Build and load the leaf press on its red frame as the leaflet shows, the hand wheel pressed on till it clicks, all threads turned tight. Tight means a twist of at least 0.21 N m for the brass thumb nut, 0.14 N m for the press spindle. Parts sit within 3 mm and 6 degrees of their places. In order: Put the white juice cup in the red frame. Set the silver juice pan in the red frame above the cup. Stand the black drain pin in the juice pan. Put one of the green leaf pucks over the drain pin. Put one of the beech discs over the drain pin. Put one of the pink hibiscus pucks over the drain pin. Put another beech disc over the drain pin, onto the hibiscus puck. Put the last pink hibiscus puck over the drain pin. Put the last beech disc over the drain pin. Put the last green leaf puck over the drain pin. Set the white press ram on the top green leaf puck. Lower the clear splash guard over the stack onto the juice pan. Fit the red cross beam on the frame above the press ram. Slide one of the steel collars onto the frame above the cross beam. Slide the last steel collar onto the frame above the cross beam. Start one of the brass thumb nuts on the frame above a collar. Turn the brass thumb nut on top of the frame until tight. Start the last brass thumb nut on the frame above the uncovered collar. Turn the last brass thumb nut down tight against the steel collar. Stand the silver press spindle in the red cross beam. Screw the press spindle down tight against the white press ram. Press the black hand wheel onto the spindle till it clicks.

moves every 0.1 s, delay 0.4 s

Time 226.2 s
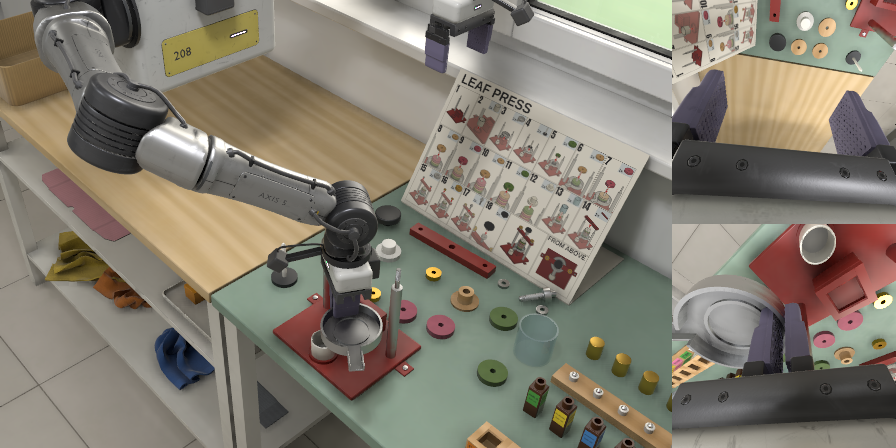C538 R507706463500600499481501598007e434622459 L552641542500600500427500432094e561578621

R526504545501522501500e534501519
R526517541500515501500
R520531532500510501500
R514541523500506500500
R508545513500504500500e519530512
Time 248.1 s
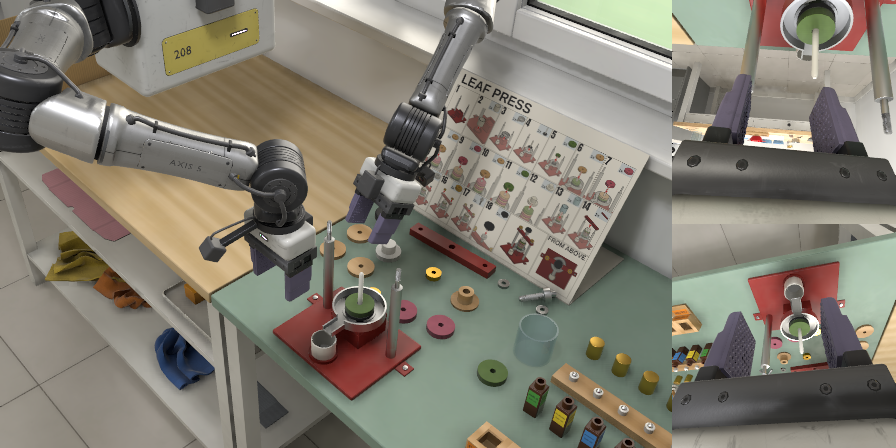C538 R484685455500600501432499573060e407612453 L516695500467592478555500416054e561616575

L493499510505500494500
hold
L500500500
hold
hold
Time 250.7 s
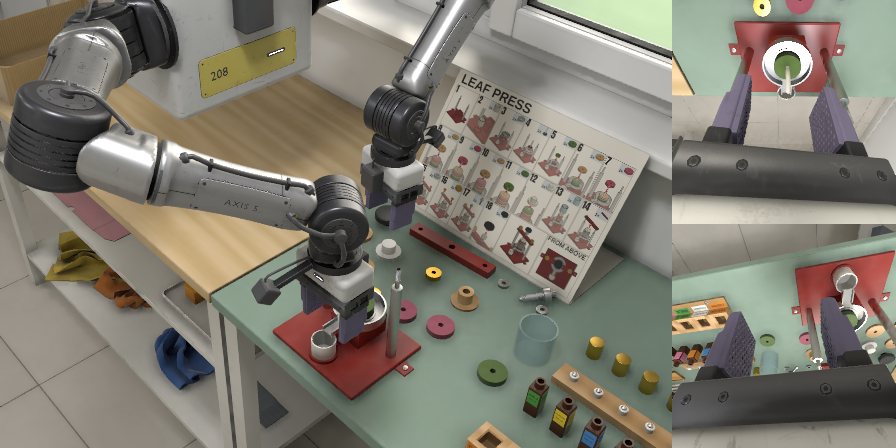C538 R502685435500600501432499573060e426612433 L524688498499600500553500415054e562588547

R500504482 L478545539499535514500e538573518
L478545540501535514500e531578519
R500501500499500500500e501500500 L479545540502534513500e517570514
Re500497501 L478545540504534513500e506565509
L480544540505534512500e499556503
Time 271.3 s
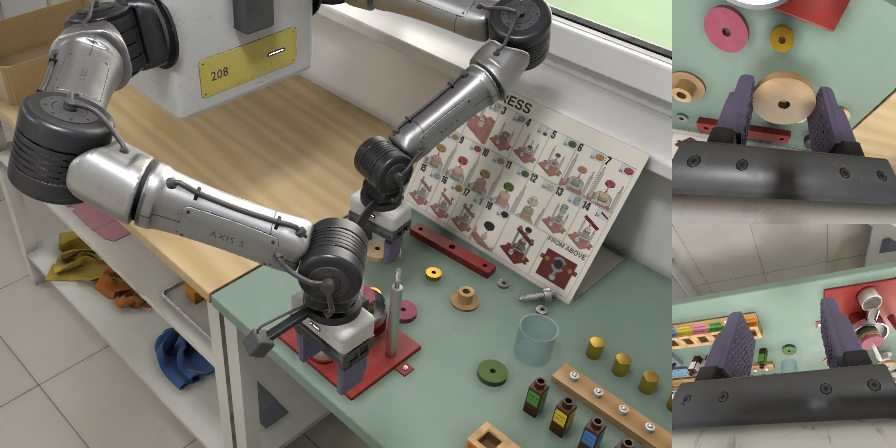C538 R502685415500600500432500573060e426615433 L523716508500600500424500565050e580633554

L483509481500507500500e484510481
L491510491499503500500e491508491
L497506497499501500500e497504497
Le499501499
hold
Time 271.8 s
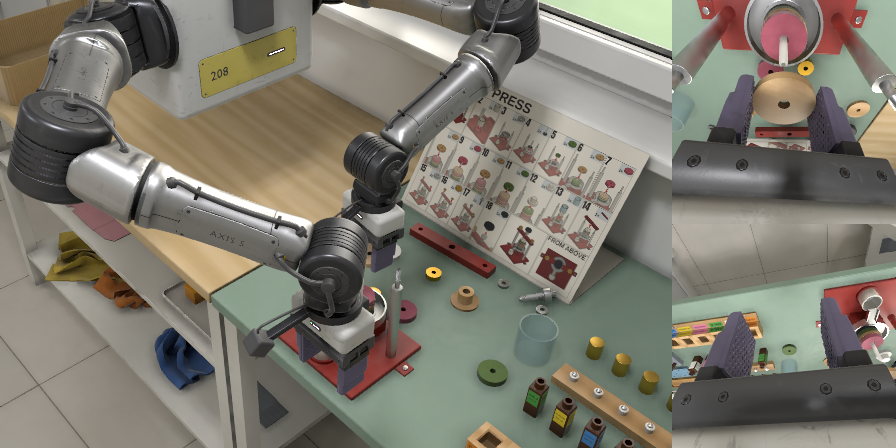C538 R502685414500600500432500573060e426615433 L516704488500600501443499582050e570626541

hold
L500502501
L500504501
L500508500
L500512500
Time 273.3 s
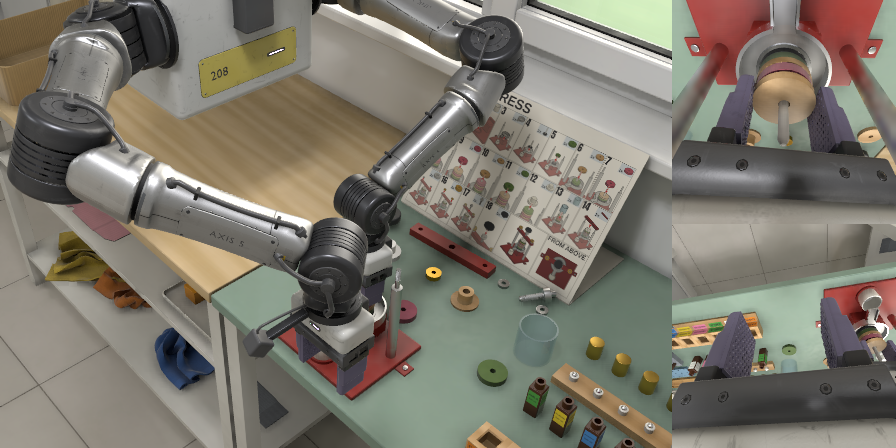C538 R502685415500600500432500573060e426615433 L514720486500600500446500584050e566638538

R481492508 L502493501e502493501
R470495512 L505485504e506486504
R460499515 L516483511e514485513
R454504518 L528489518e521488522
R453507520e451500504 L537509522
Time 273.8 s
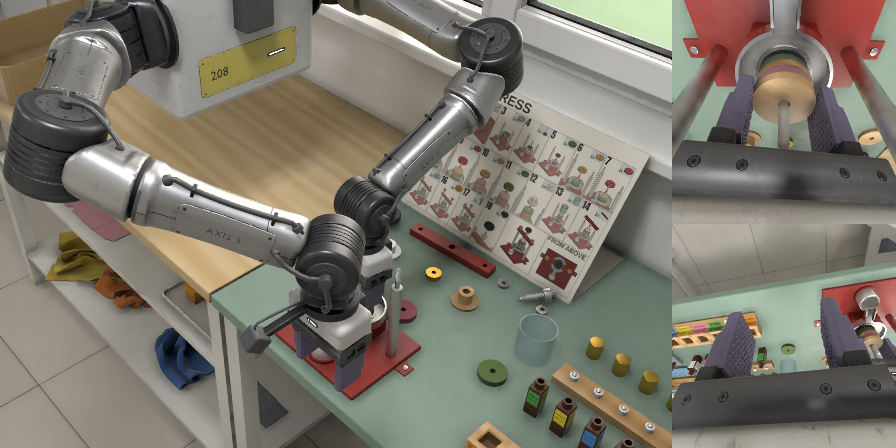C538 R500684415500600500432500573060e424614433 L514721486500600500446500584054e566638538

R455508519e456504505 L537529523
R464505514e465504505 L531542520
R476504509e477505504 L524545515
R488502504e487501503 L516537509
L508525504
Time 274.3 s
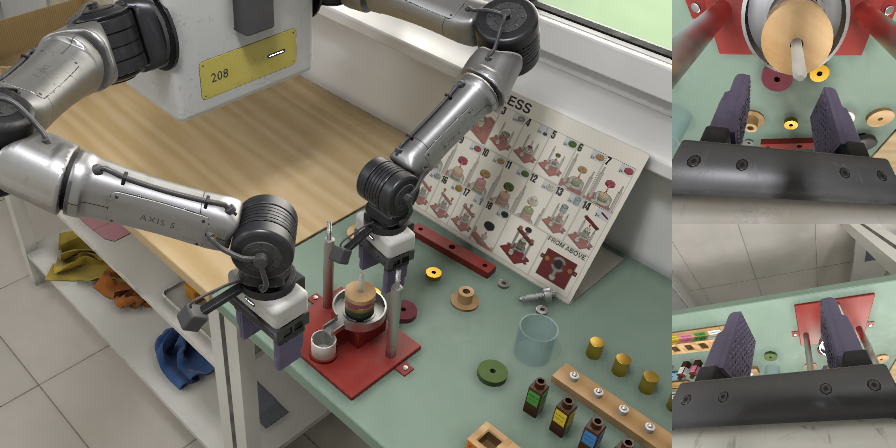C538 R480684424500600500432500573060e402613433 L525717492500600500446500584056e574633546

L503512501
hold
hold
hold
L500503500500500500503
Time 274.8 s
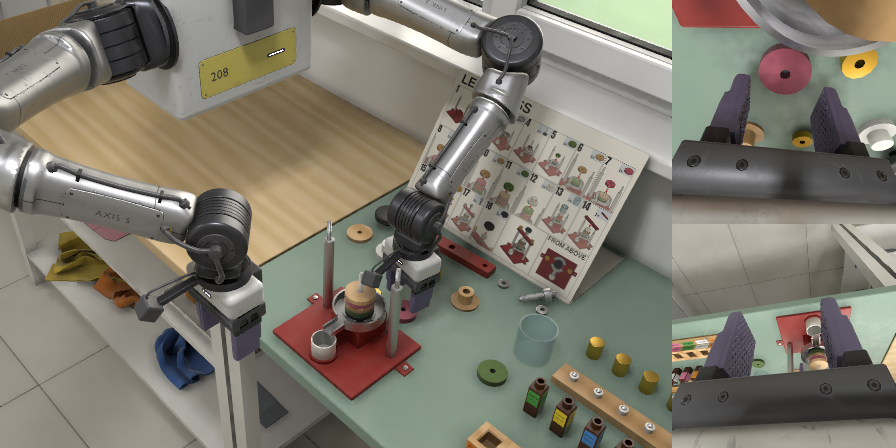C538 R468686428500600500432500573060e391615435 L536736499500600500446500584056e577644553

L500508500
L500513500
L500515500
L499513500
L500508500
L500503500
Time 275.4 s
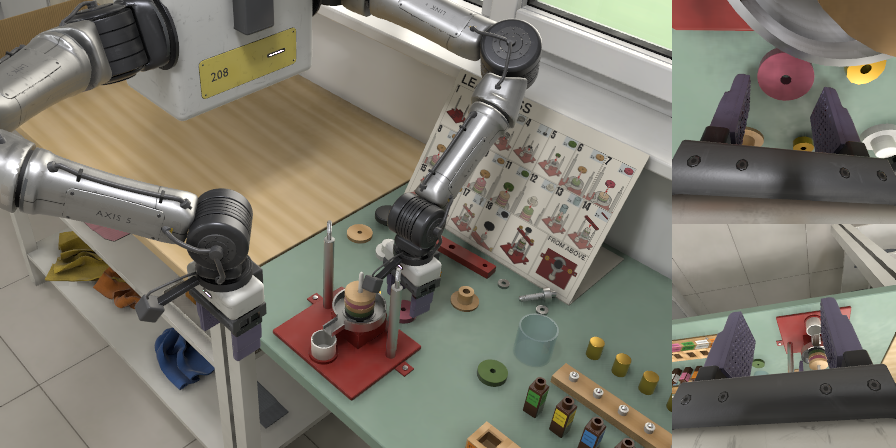C538 R469686428500600500432500573060e391614435 L536739499500600500446500584056e577646553

L500501500
hold
hold
L500500500500500500497
L500500500500500500496
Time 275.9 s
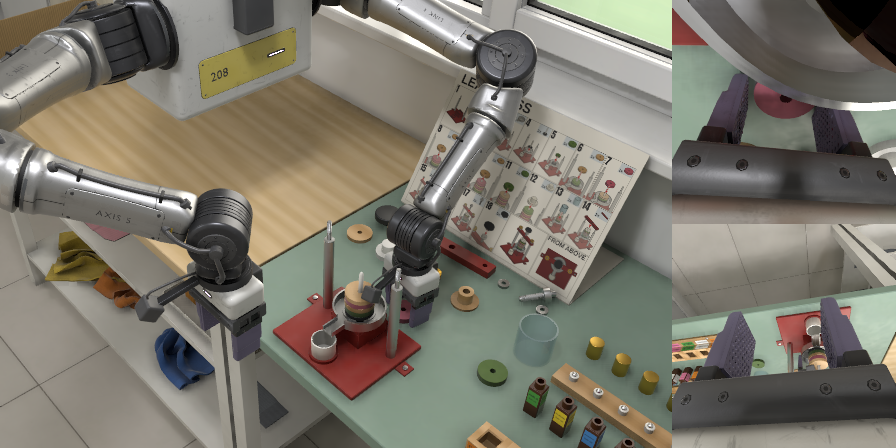C538 R469686428500600500432500573060e391614435 L536744499500600500446500584059e576649552

hold
L500500500500500500497
hold
L500500500500500500497
hold
L500500500500500500497
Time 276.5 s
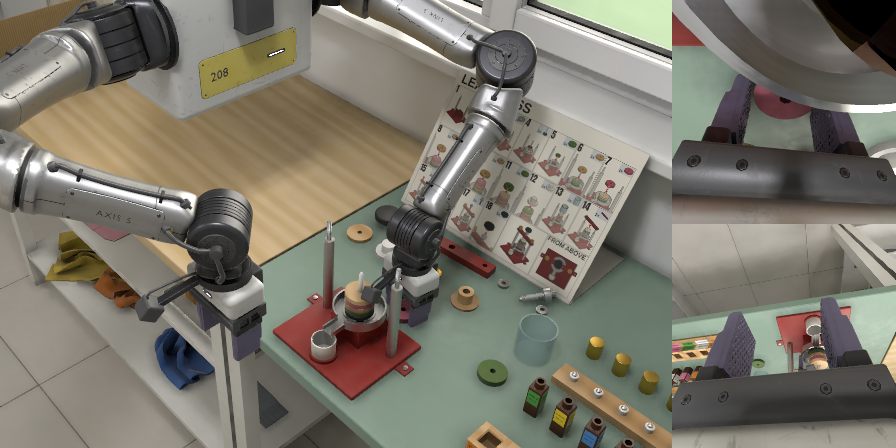C538 R469686428500600500432500573060e391614435 L536744499500600500446500584052e576650552

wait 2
L500496500
L500488500
L499475499
L496461497
L492451495e505467499
L488446492e502464496
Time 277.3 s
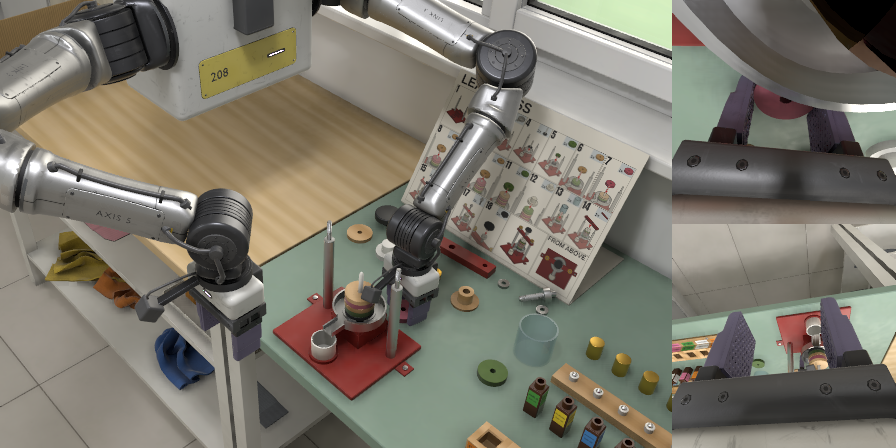C538 R469686428500600500432500573060e391614435 L536744499500600500446500584049e576649552

L483445489e497464491
L478446487
R500500500 L472455484
L466471480
L469490481
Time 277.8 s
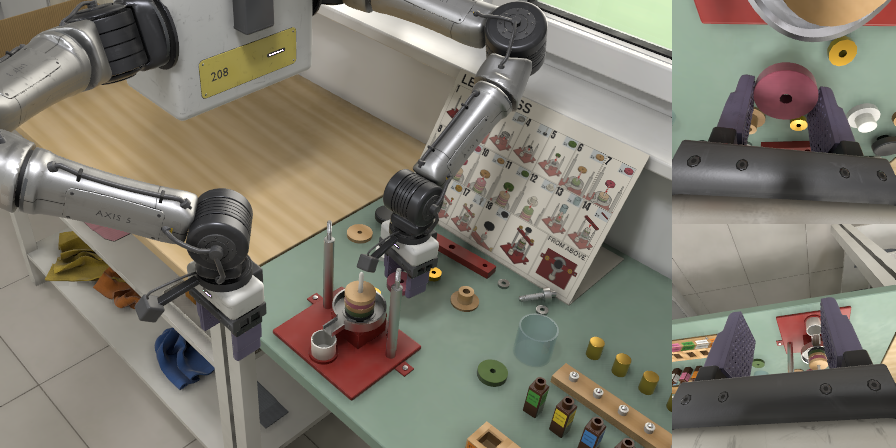C538 R469686428500600500432500573060e391614435 L533723497500600500446500584049e578636552

L478504487
L489509494
L496506498
hold
hold
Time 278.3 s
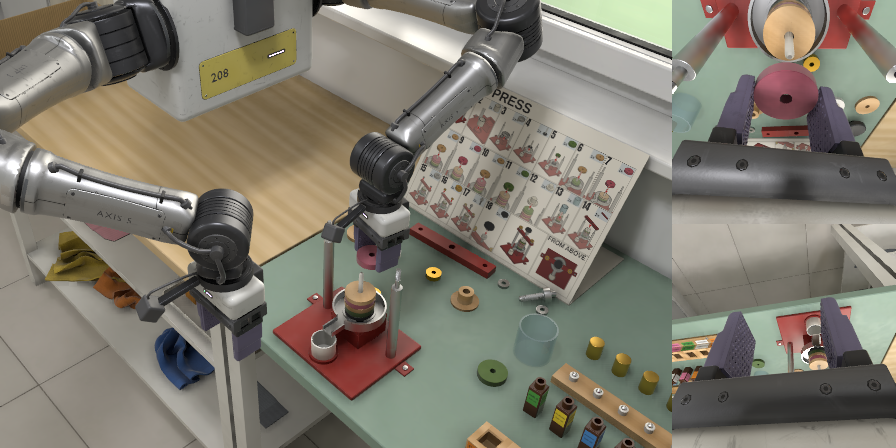C538 R469686428500600500432500573060e391615435 L519703488500600500446500584049e571626543

hold
L500502500
L500504500
L501507500
L501510500
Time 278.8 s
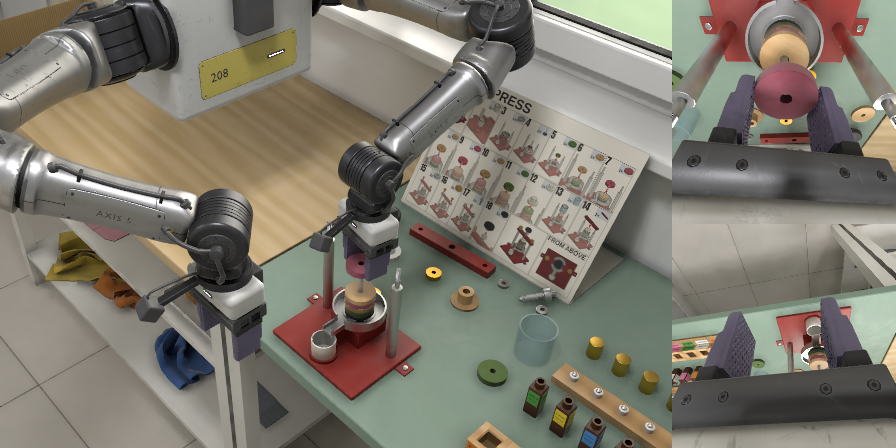C538 R469686428500600500432500573060e391615435 L516706487500600500446500584049e569628540

L501515500e497507497
L500519500e496509496
L500520500
L500520500
L500513500
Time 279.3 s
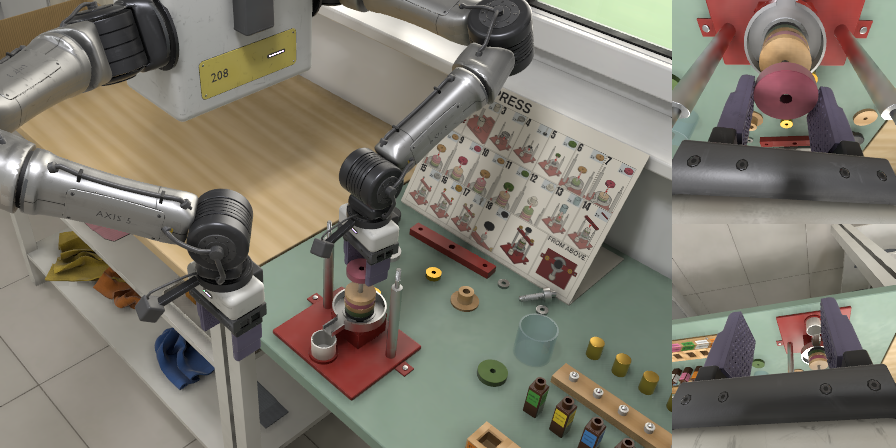C538 R469686428500600500432500573060e391615435 L516710487500600500446500584049e569630540

L500507500
hold
L500501500
hold
hold
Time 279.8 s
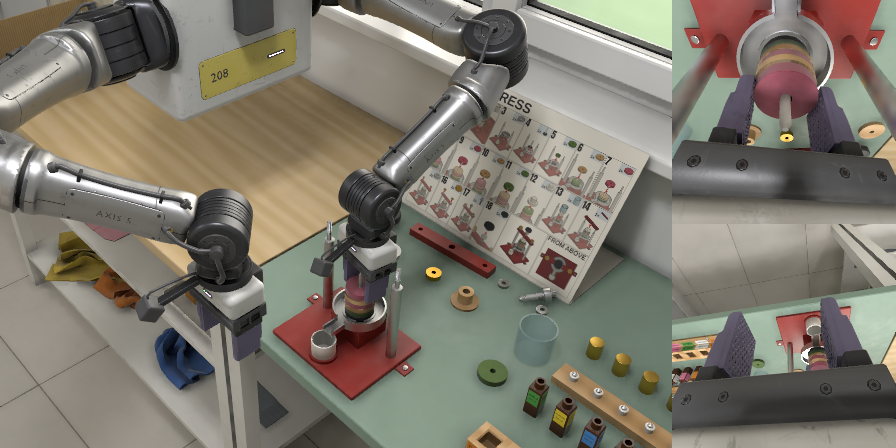C538 R469686428500600500432500573060e391615435 L516718487500600500446500584049e567635539

L500500500
hold
hold
hold
L500500500500500500505
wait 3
L500497500
L500490501500502500500
L500480504500505500500
L500469509500512500500
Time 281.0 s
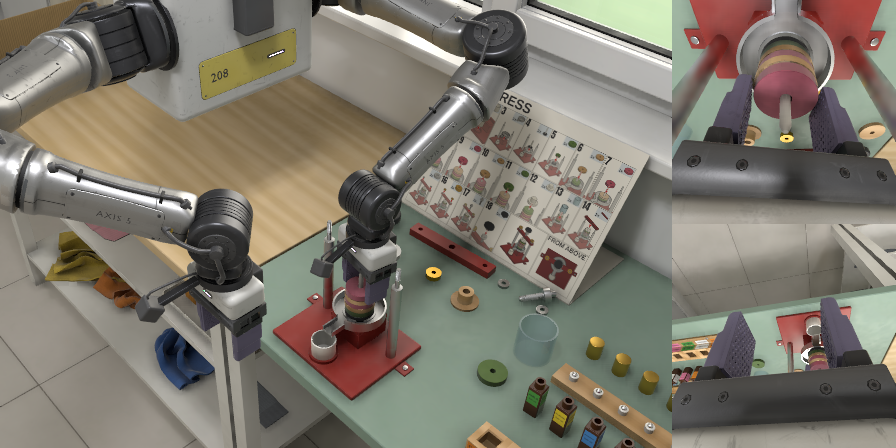C538 R469686428500600500432500573060e391615435 L516719487500600500446500584054e567636539

L500464515500521500500
L500467522500530500500e511473514
L500475527501536500500e510477514
L500485528501538500500e511484515
L500492528500539500500e510490514
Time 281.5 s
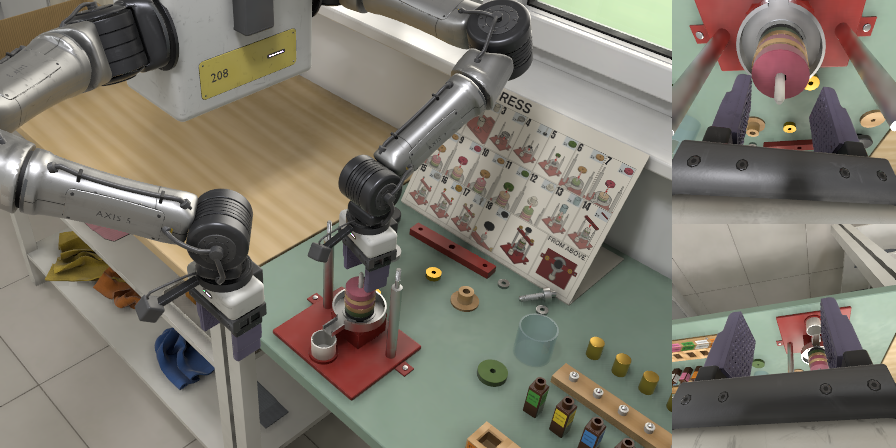C538 R469686428500600500432500573060e391615435 L516711489500600500453500588054e569630541

L500499528500539500500e510495514
L500504528500538500500e508498512
L500510529501539500500e507500510
L501515528500539500500
L501520528500539500500
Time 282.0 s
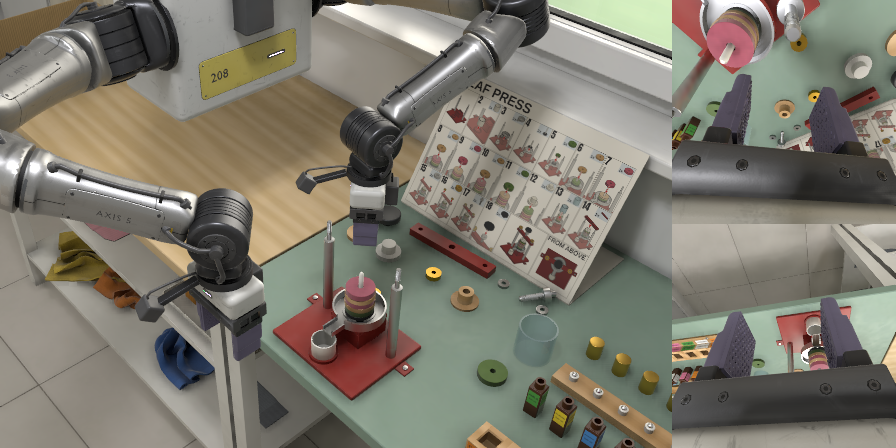C538 R469686428500600500432500573060e391615435 L516699502500600500515500599054e575620548

L500523528500538500500
L499525528500538500500
L500526528500539500500
L501526529500539500500
L501526529500539500500e506522509
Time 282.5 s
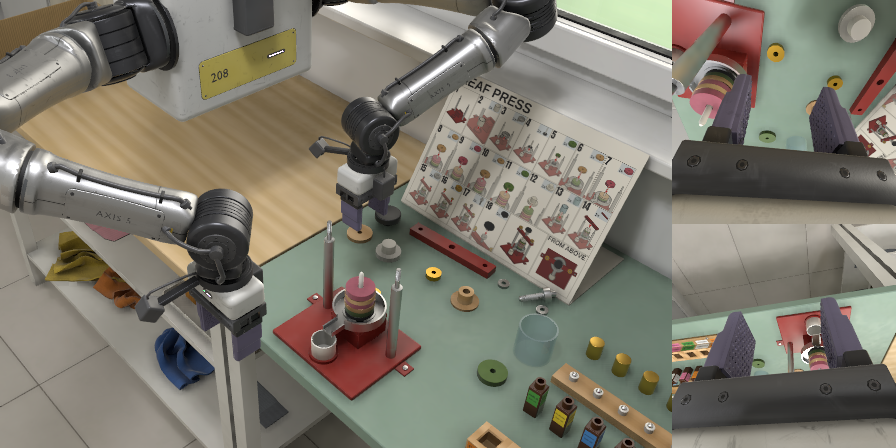C538 R469686428500600500432500573060e391615435 L516705517500600500577500564054e579621554

L500526528500539500500e509538519
L499526528501538500500e512547528
L500526528500538500500e508540526
L501527528500539500500e503523514
L501525528500538500500
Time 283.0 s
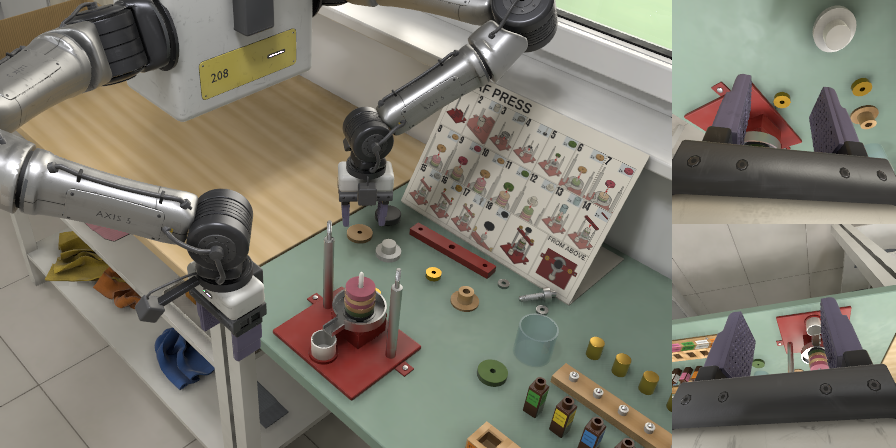C538 R469686428500600500432500573060e391615435 L517719532500600500600500498054e581629557

L500522524500534500500
L500517519500526500500
L500511512500517500500
hold
L500501501
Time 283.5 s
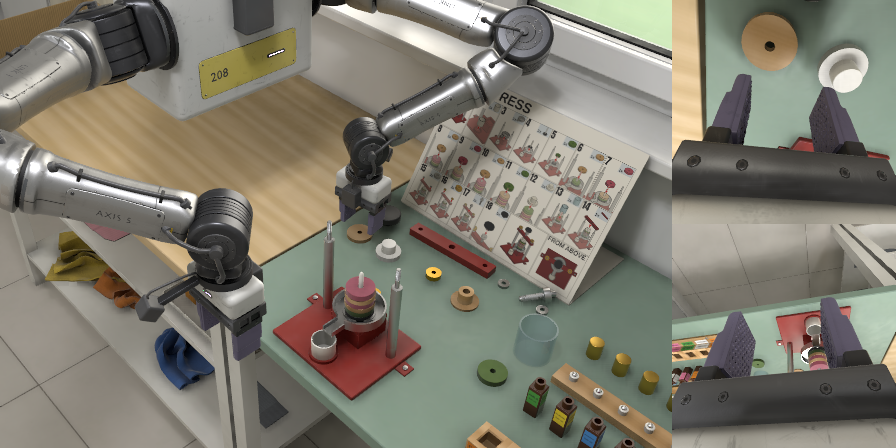C538 R469686428500600500432500573060e391614435 L517733547500600500575500433054e585645566

L500500500500500500500
L500500500
hold
L500499500500500500507
L500500500
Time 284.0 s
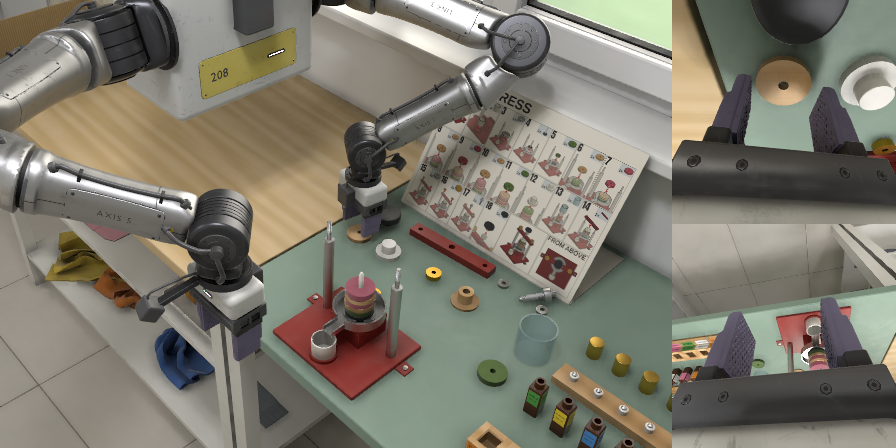C538 R469686428500600500432500573060e391615435 L517738553500600500554500416054e584646565

L500500500
hold
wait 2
L500501500
L500504500
L500509500
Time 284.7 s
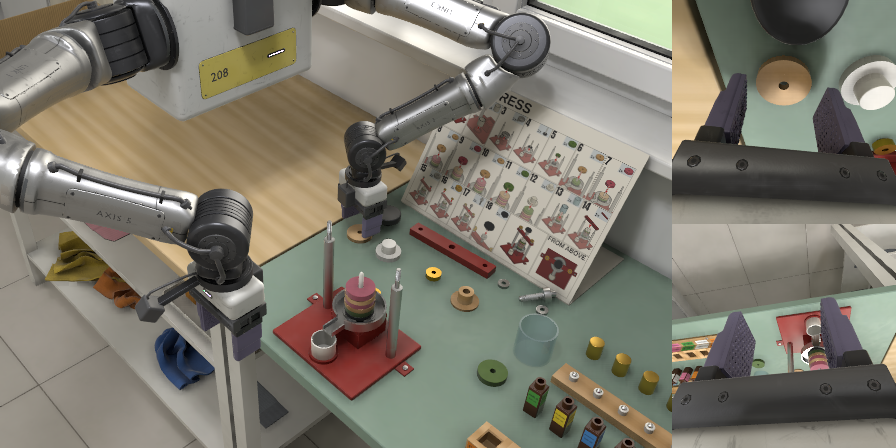C538 R469686428500600500432500573060e391615435 L517738553500600500554500416061e584646565

L500513500
L499514500500499500500
L500511500
L500506500
hold
hold
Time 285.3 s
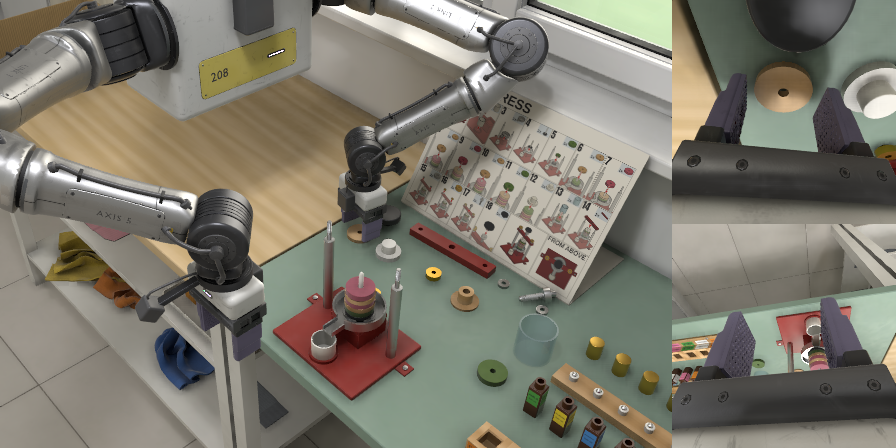C538 R469686428500600500432500573060e391615435 L517741553500600500554500416061e583648565

L500500500500500500460
L500500500500500500460
L500500500500500500460
hold
L500500500500500500460
L500500501500500500460
L500500500500500500490
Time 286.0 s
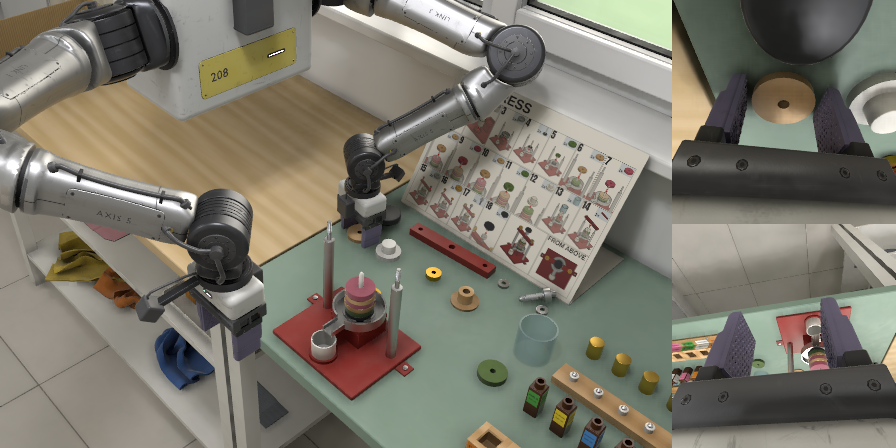C538 R469686428500600500432500573060e391615435 L517744553500600500554500416061e583651565

L501494497500500500490
L503485493500499500490
L506472483500496500500e505474498
L509461473500494500500e504464496
L512454465500492500500
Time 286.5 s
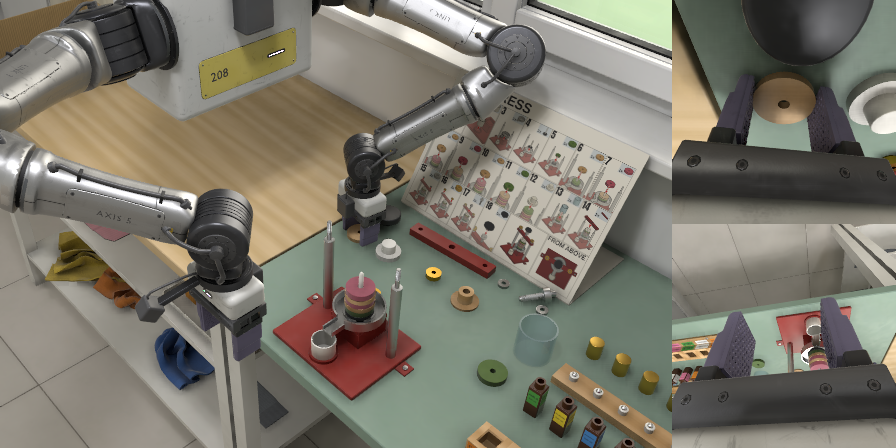C538 R469686428500600500432500573060e391615435 L517744553500600500554500416050e583651565

L513452460500491500500
L512453456500491500500
L510455454500490500500
L505459450500489500500
L500464446500488500500
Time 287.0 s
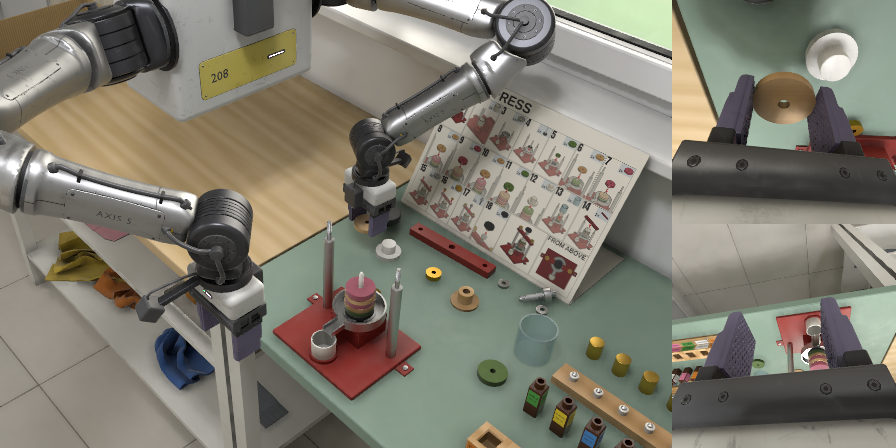C538 R469686428500600500432500573060e391615435 L520728542500600500561500421050e584635563

L493474442500487500500
L486485440500486500500
L481497443500487500500
L479505447499488500500
L484511461499491500500
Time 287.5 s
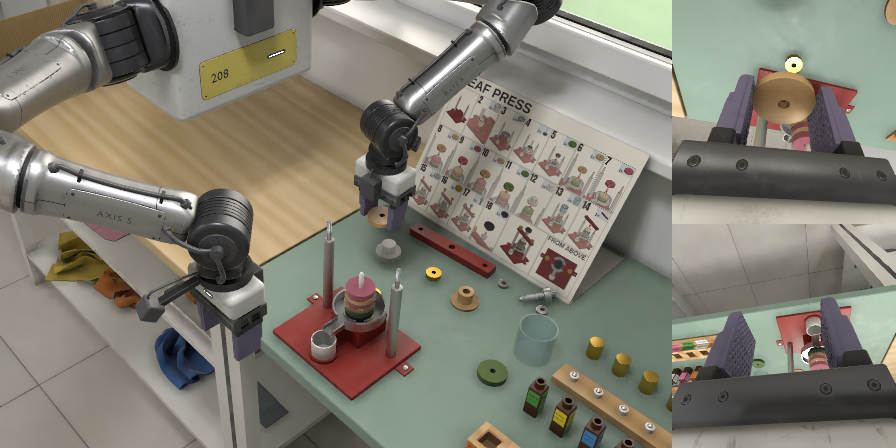C538 R469686428500600500432500573060e391615435 L524705517500600500575500434050e580615557

L490513476499495500500
L496510489499498500500
hold
hold
hold
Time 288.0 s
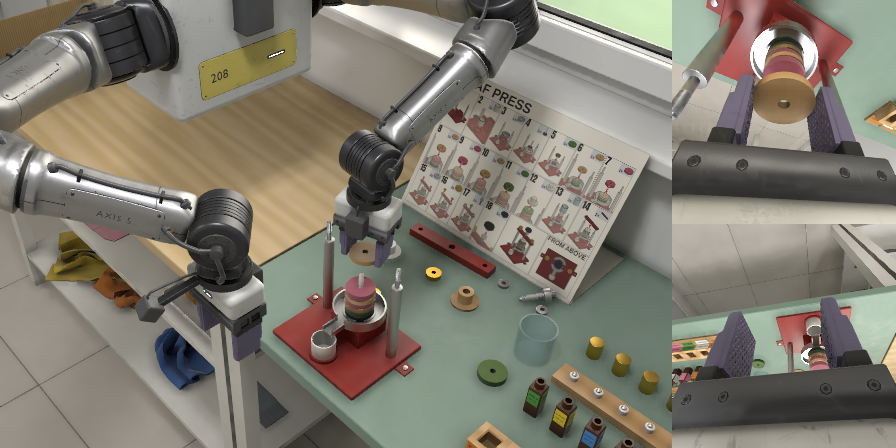C538 R469686428500600500432500573060e391615435 L515704489500600500588501452050e567619539

L500502500
L500505500e497500497
L500509500
L501513500
L501518500
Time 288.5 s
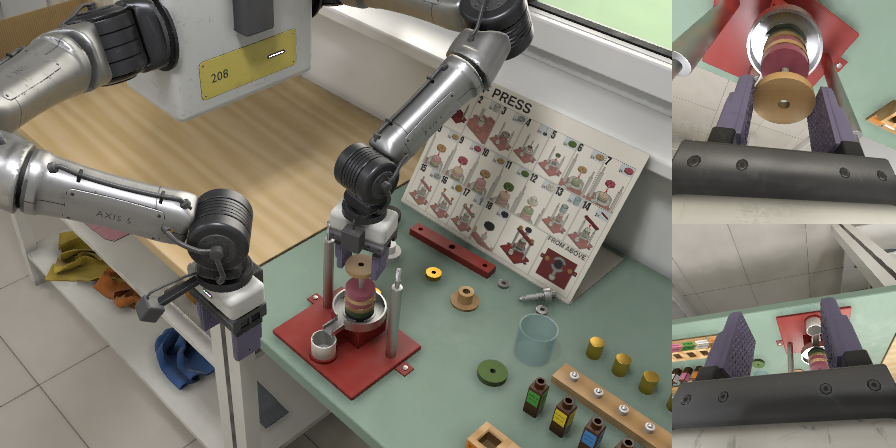C538 R469686428500600500432500573060e391615435 L514706486500600500589500454050e565621537

L500519500
L500515500
L500509500
hold
L500501500
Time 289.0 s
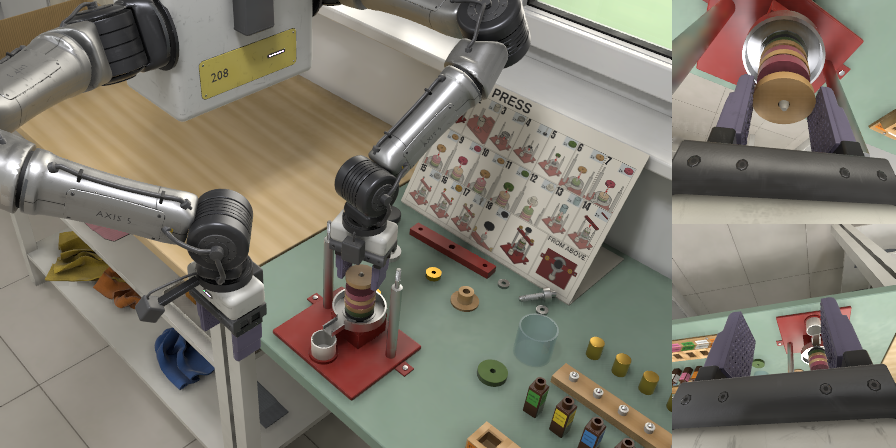C538 R469686428500600500432500573060e391615435 L514713486500600500589500454050e564624536

hold
hold
L500500500500500500510
L500500500500500500507
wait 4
L500496500
L501488501500499500500
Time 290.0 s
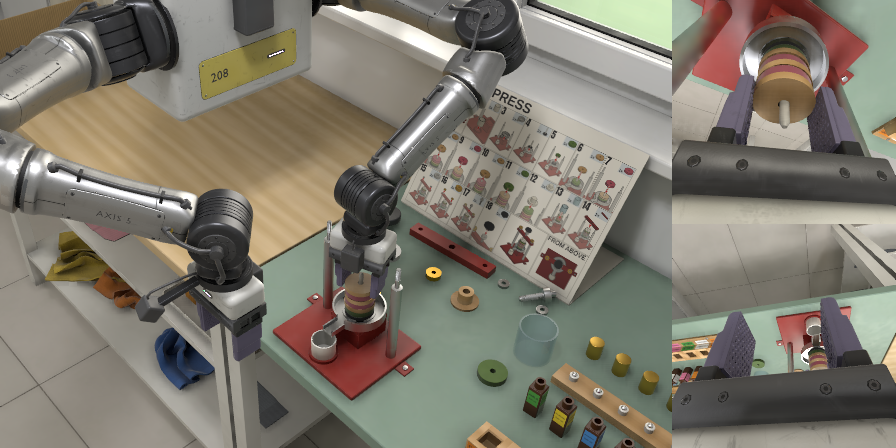C538 R469686428500600500432500573060e391615435 L514716486500600500589500454050e564628536

L506477501500495500500
L513466503500490500500e510475512
L523462505500482500500e514471518
L534466506500473500500e518475524
L541480504500466500500e518486524
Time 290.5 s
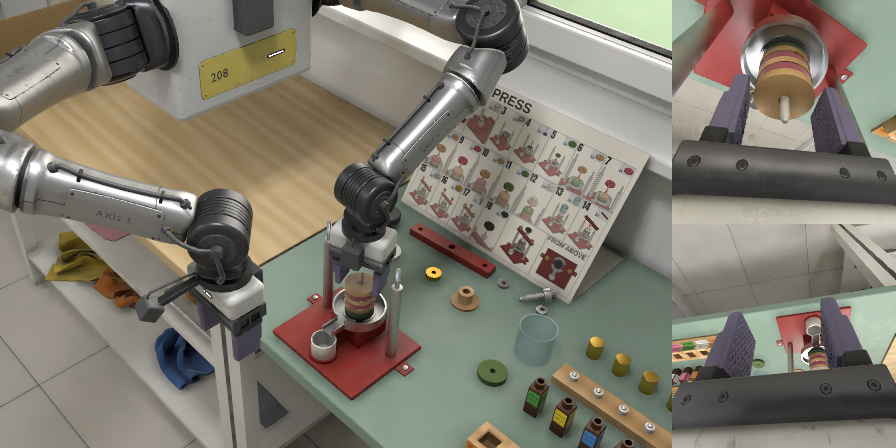C538 R469686428500600500432500573060e391615435 L514714486500600500589500454057e564626536

L543495499501463500500e514497518
L541511492501462500500e509507510
L539523485500461500500e504516502
L537532480500461500500e500524496
L536538477500462499500e495529490
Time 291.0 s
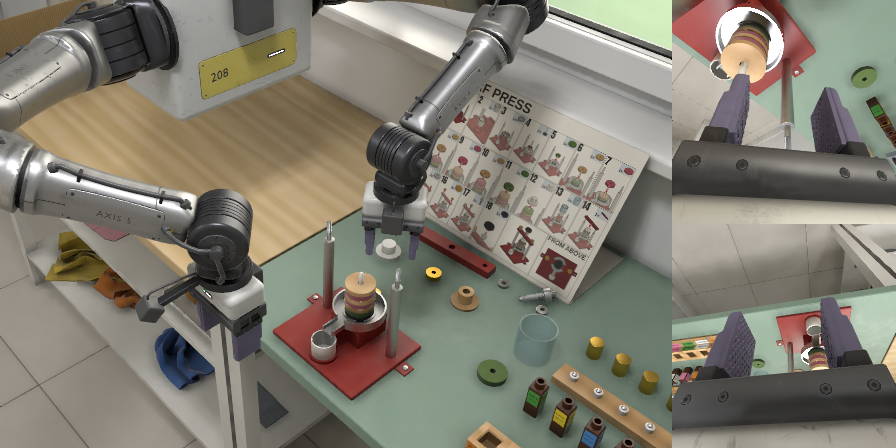C538 R469686428500600500432500573060e391615435 L528698488500600499600500492057e572614546

L535542474500462499500e491534485
L533544472500462500500e486539484
L533545473499462500500e482543481
L533544473499462499500
L528539476500467499500
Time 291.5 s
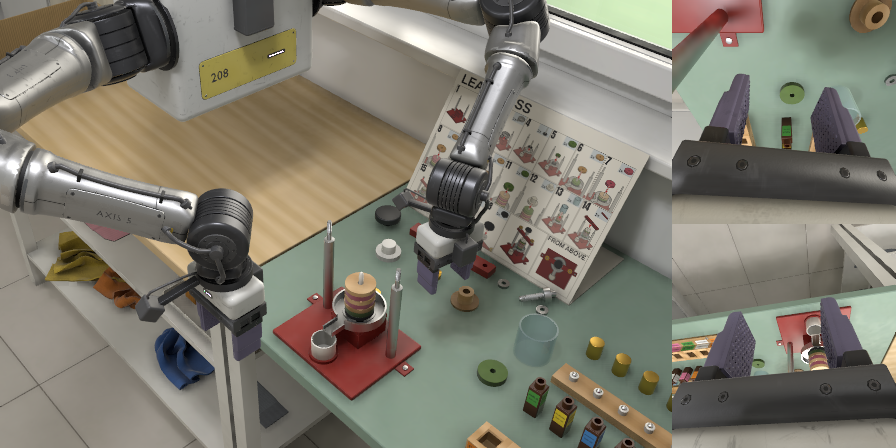C538 R469686428500600500432500573060e391615435 L549710480500600500581500559057e574624546

L520529482500476499500
L512517489499486499500
L505507495499494499500
hold
hold
